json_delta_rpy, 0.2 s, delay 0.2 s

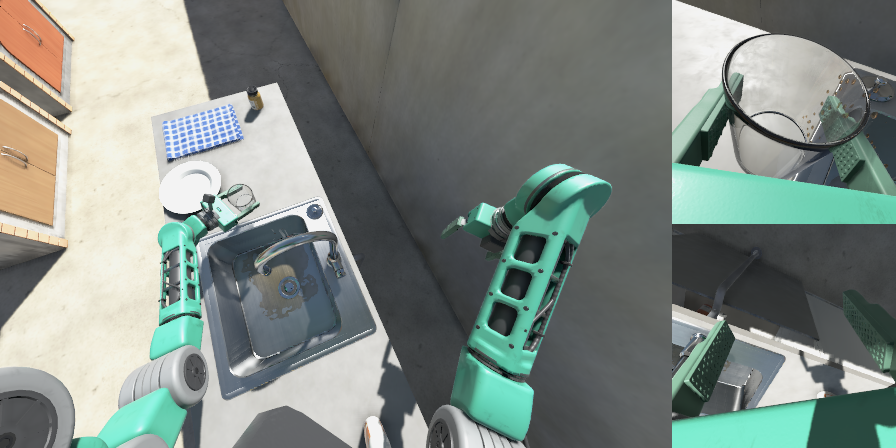R 540 -185 271, 0 0 -100, 0 -100 0, 104. L 431 473 113, 93 -18 -32, -25 -95 -19, 76. Base. Camera 249 27 804, 32 17 -93, 48 -88 0

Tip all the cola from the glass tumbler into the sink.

{"left": {"position": {"x": 10.6, "y": 13.1, "z": -20.7}, "rotation": {"roll": -3.3, "pitch": 0.6, "yaw": 3.7}, "grip": 0.64}}
